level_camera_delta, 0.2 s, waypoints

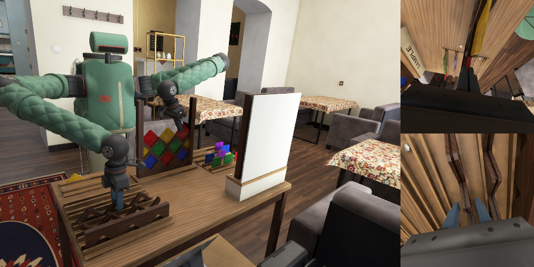R -252 509 725, 0 100 0, 63 0 -78, 36. L -70 342 1117, 32 91 26, -63 -1 78, 2. Base. Camera 554, 2 31 95, 100 -8 0

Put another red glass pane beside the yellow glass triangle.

R500500500500500500500 L501506501500500500498 B500500500
